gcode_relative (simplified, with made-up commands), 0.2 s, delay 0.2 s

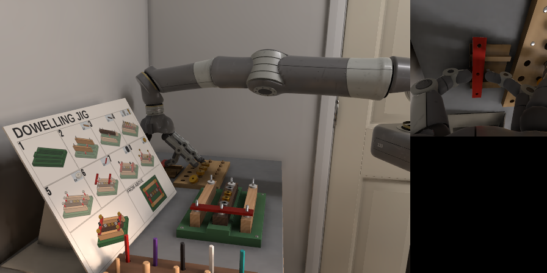R 660 -442 882, -9 4 -99, -91 40 10, 24, tips 0 -25 158, 30 125 157, 0 22 160, -30 125 157. Base. Camera 743 673 1243, -20 -95 -23, -98 20 2

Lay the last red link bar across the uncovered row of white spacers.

G91 G1 X0.0 Y0.0 Z0.0 A0.0 B0.0 C0.0 S12.8
M100 (thumb) 0.0 1.2 0.0
M100 (middle) 0.0 -1.9 0.7
